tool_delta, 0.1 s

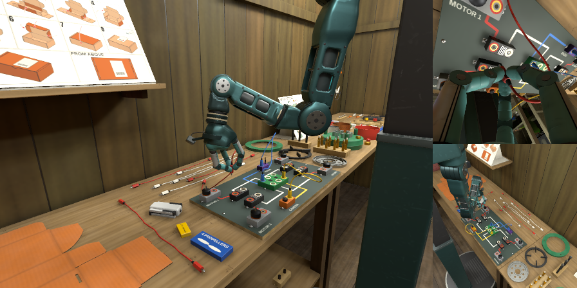R 37 265 694, 30 91 28, 65 -41 64, 5, tips 0 -10 149, 10 6 151, -10 6 151. Base. Camera 396, -1 27 96, 100 3 0

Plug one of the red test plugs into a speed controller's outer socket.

R498493543493500500529t500525483i463482466m538481465 B500500500
